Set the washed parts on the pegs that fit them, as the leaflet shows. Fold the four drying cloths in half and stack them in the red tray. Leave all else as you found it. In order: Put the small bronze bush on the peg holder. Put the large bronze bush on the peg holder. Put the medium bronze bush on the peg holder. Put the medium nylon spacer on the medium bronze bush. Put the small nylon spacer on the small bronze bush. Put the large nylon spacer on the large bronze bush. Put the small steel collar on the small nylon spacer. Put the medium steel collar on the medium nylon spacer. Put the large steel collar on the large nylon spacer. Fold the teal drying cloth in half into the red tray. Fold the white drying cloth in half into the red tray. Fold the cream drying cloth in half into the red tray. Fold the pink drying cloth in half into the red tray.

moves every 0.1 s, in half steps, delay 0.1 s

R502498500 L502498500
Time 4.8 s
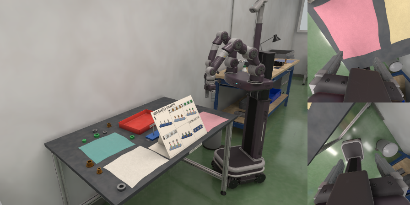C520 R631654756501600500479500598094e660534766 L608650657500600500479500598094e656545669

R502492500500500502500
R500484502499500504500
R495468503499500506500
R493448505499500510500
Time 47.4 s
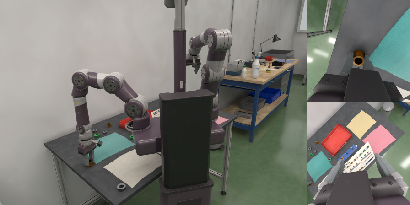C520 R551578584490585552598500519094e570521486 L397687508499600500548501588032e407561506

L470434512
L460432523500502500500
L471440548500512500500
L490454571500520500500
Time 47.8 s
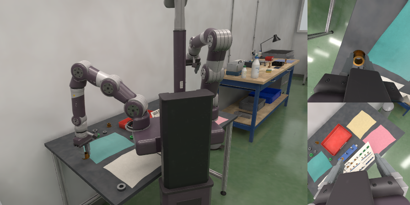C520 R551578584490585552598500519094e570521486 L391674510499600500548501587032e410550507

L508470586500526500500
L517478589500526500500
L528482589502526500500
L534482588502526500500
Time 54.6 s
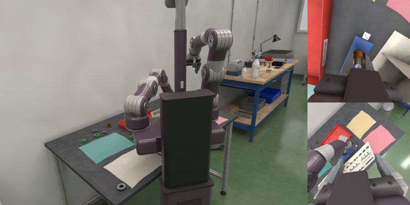C520 R552578584490585552598500519094e570521486 L522679615500600500587500451032e502577566

L499518496
L499516496
L500514498
L500512498
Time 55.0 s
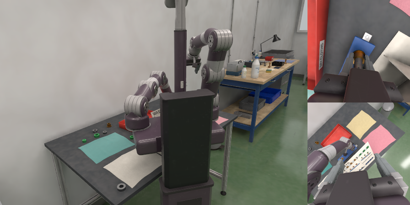C520 R552578584490585552598500519094e570521486 L522684615500600501587500451032e502580566

L501506496
L499500496
hold
hold
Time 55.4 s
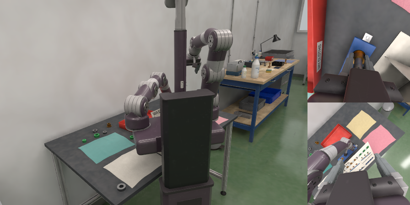C520 R552578584490585552598500519094e570521486 L522685615500600501587500451032e502582567

L499500496500498500521
hold
L498498498500500500500
hold
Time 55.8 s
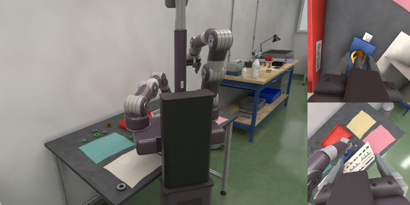C520 R552578584490585552598500519094e570521486 L522686615500600501587500451053e502582567

hold
hold
L500492498
L500482498
L498464498
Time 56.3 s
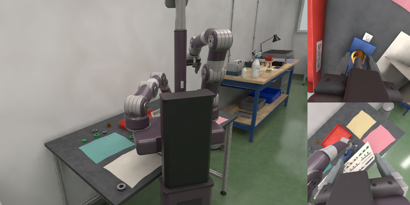C520 R552578584490585552598500519094e570521486 L522685615500600501587500451053e502582567

L498446498
L498432498
L500428500
L498438498
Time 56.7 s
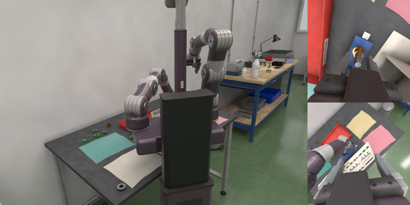C520 R552578584490585552598500519094e570521486 L522676615500600501587500451053e501574565

L498456498
L498474498
hold
hold
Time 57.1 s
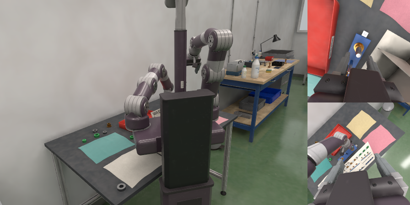C520 R552578584490585552598500519094e570521486 L522666615500600501587500451053e500568563

hold
L490498499502498500496
L478496501502494500500
L457494504502490498500
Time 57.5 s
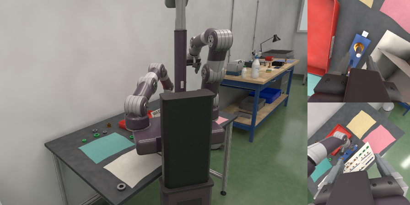C520 R552578584490585552598500519094e570521486 L521666615500600501587501451049e500567563

L438494507504486499500
L421492513506482499500
L411492513506480499500
L407492513506478499500
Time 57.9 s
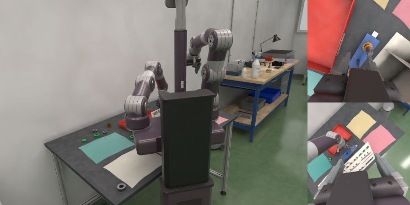C520 R552578584490585552598500519094e570521486 L510665617501600504592501460049e493564564

L405492513506478499500
L407494515506478499500
L407496515506478499500
L407496513508478499500
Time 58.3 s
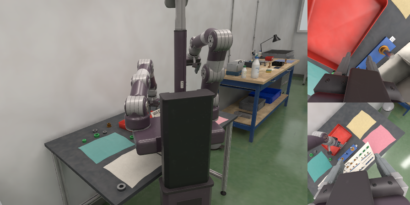C520 R552578584490585552598500519094e570521486 L490664620501600508597501475049e482561564

L405498513508478499500
L407498513506478501500
L407500515506478501500
L407500515508478501500
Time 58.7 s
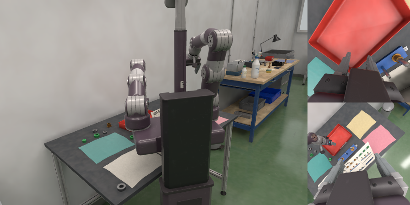C520 R552578584490585552598500519094e570521486 L471664623501599513600501491049e471560565

L407502515508478501500
L407502513508478501500
L407504513508478501500
L405506513506478503500
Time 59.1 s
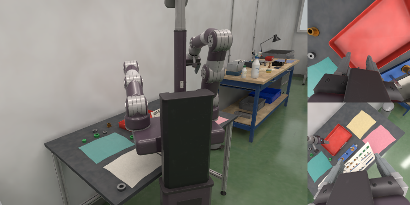C520 R552578584490585552598500519094e570521486 L451664627498598518600501507049e461563565

L407506515506478503500
L407506515508478503500
L409508515508478503500
L409510513508480503500
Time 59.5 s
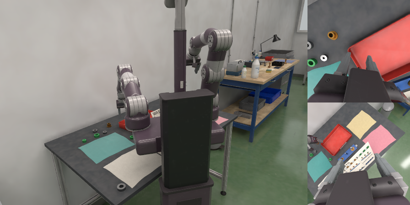C520 R552578584490585552598500519094e570521486 L432666630494597521597501522049e451568565

L407510515508478503500
L407512515508476503500
L411518513508478503500
L432530510506484503500
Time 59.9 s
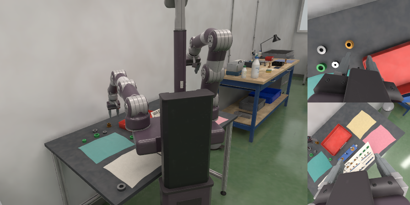C520 R552578584490585552598500519094e570521486 L412669633489596525593501538049e441577565

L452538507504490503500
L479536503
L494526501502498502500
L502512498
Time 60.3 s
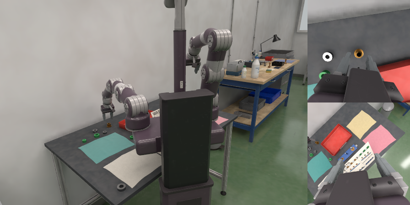C520 R551578584490585552598500519094e570521486 L401676635487596526589500545049e436589565

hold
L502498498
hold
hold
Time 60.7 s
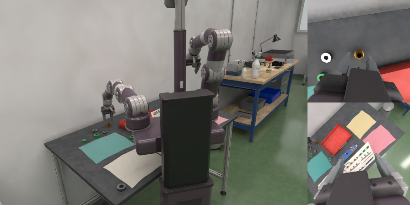C520 R552578584490585552598500519094e570521486 L401678635486596526589501545049e436590565

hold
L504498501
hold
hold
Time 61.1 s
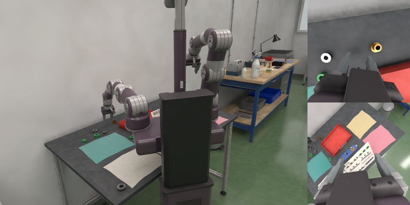C520 R552578584490585552598500519094e570521486 L401678635486596526589501545049e437591565

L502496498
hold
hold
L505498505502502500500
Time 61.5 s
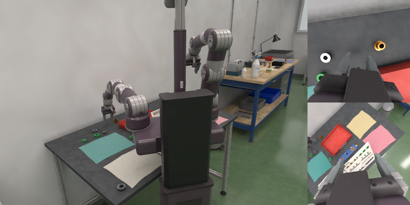C520 R552578584490585552598500519094e570521486 L401678635486595526589501545049e437591565

L510498514506502503500
L516498527510504503500
L525498540515506506500
L531498553519508507500
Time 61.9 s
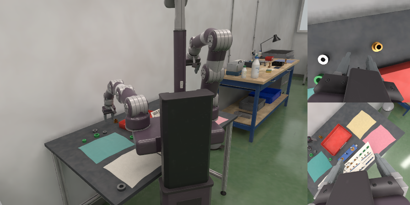C520 R552578584490585552598500519094e570521486 L403678638485594530590500544049e438591566

L534498557521510509500
L534498555519510509500
L529498549517508507500
L521498535514506504500
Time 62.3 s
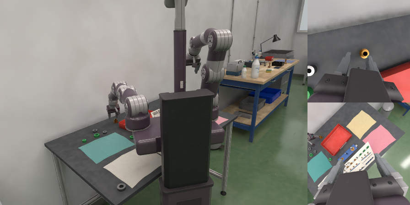C520 R552578584490585552598500519094e570521486 L409678650482589543592500538049e442595568

L513498522510504503500
L507496509
hold
hold
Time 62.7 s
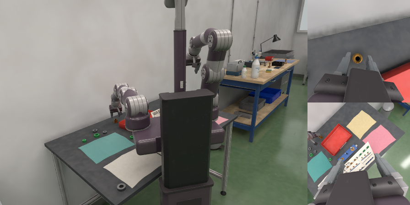C520 R552578584490585552598500519094e570521486 L412678655481585549593500536049e444598569

hold
L500502498
L500510498
L500520498
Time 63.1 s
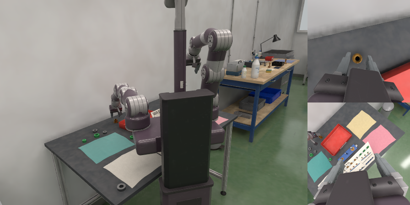C520 R552578584490585552598500519094e570521486 L412678655481585549593500536049e444598569

L501528496
L500532498
L502532498
L502522498
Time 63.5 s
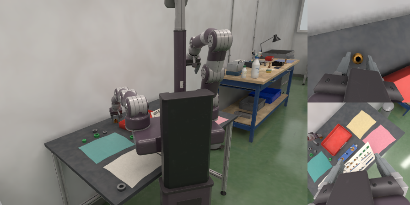C520 R552578584490585552598500519094e570521486 L412685655481585549593500536049e444604568

L502512498
L500504498
hold
L500498498
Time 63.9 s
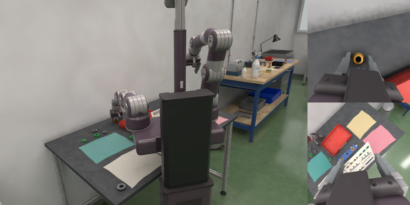C520 R552578584490585552598500519094e570521486 L412687655481585549593500536049e445609568

hold
L500498498500500500495
hold
L502496498500500500495
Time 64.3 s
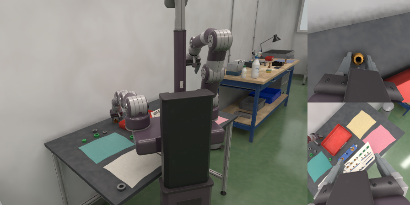C520 R552578584490585552598500519094e570521486 L412688655481585549593500536044e445609568

hold
L503498496500500500495
L501498496
L500496498500500500495
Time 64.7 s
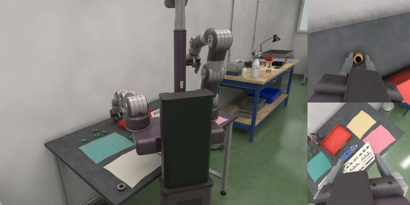C520 R552578584490585552598500519094e570521486 L413688655481585549593500536034e445609568

hold
L500498498500500500495
hold
L502498498500500500495
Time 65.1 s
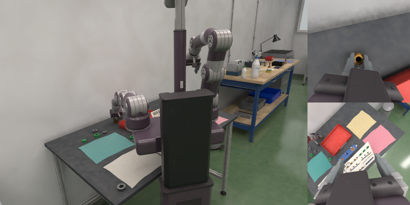C520 R552578584490585552598500519094e570521486 L412687655481585549593500536026e445609568

hold
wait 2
L500490498
L501478496
L503454492
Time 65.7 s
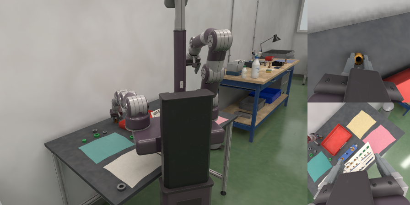C520 R552578584490585552598500519094e570521486 L412687655481585549593500536026e445609568

L508438485
L516426472
L528426458500502500500
L547436452498512500500
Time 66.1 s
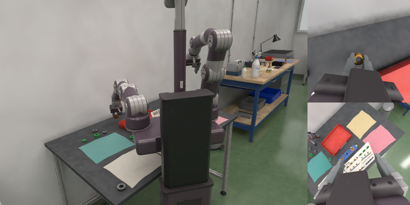C520 R552578584490585552598500519094e570521486 L414674651481585549593500535026e445591568

L563450453498522500500
L573462456498528500500
L579470457498532500500
L583474457498532500500e525450477
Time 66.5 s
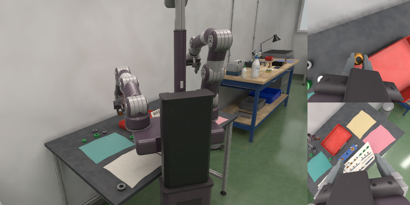C520 R552578584490585552598500519094e570521486 L428665642488585551598501521026e449571564

Re500500502 L585476456500532498500e528458472
Re500500502 L585478456500532498500e529470464
L585480456500534498500
L587482454498534500500
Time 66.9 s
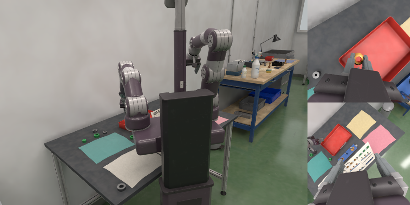C520 R552578584490585552598500519094e570521486 L445661633500585553600501498026e455562558

L587484454498534500500
L587486454498534500500
L587488454500534498500
L587492454500534498500
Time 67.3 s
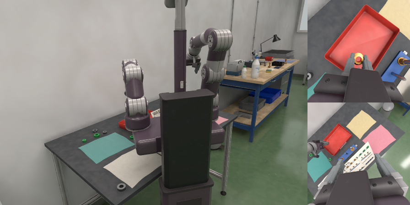C520 R552578584490585552598500519094e570521486 L462658624512585551597501475026e462558550

L587494454500534498500
L587496454500534498500
L586496452500534500500
L586498452498534500500
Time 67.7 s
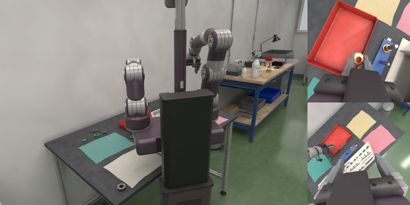C520 R552578584490585552598500519094e570521486 L480657615524585547588501453026e468556543

L585500454498534498500
L588502452500534498500
L583502453500532498500
L572504460500528500500
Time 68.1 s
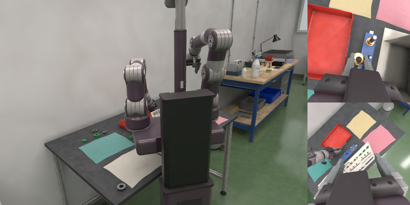C520 R552578584490585552598500519094e570521486 L498658605534585540575501434026e474556539

L555508470500522500500
L533514483500514498500
L513516492
L502510498
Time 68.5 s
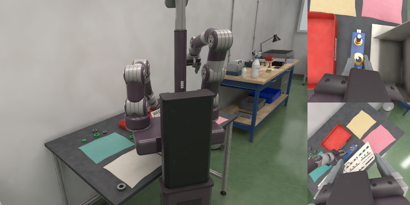C520 R552578584490585552598500519094e570521486 L508660600539585535565501424026e478557537

L498504498500500500500
L498500498
hold
hold
hold
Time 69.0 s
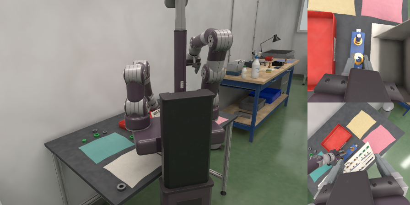C520 R552578584490585552598500519094e570521486 L508661600539585535565501424026e479558537

hold
L498498500
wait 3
L500504500498500500500
L500508500
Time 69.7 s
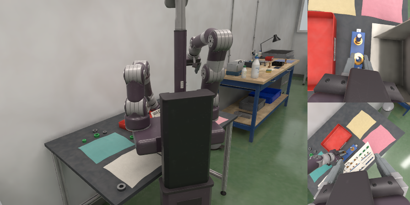C520 R552578584490585552598500519094e570521486 L507661600539585535565501424026e478558537

L498512500
L498512498
L500510498
L500510498
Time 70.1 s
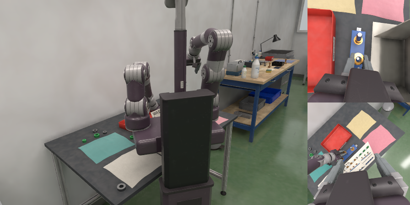C520 R552578584490585552598500519094e570521486 L507664600539586534565500424026e478560539

L498510498
L498508500
L500508500
L500510498
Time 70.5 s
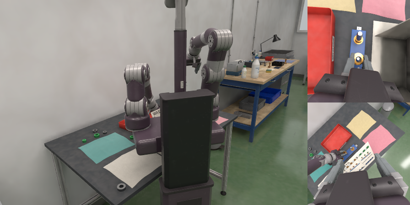C520 R552578584490585552598500519094e570521486 L507666600539586534565500424026e479562539

L500510498
L498512498
L498520498
L498526498e501522510
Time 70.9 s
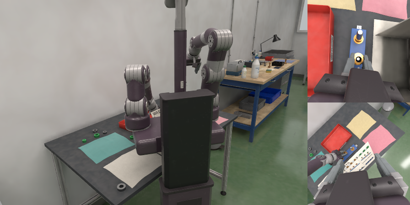C520 R552578584490585552598500519094e570521486 L507669600539586534565500424026e479565540

L500528498e502518514
Re500500502 L500528498e501524510
L498526498
L498524498
